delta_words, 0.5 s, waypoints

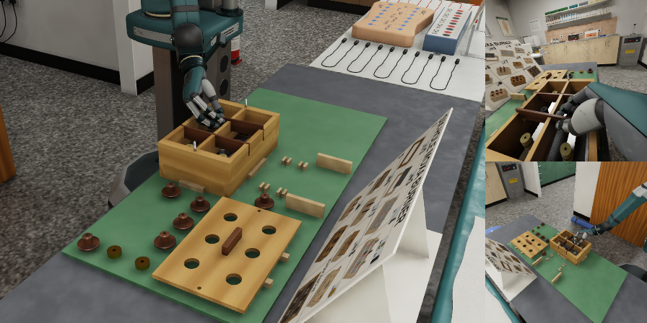R -36 574 1095, 65 66 -37, -51 1 -86, 1, tips 15 39 125, 24 54 125, 6 56 125. Base. Camera 664, 2 53 85, 100 -3 0

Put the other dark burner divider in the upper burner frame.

R right 1 down 5 near 1 tipaway 1t500499500i500501500m500501500 B500500500
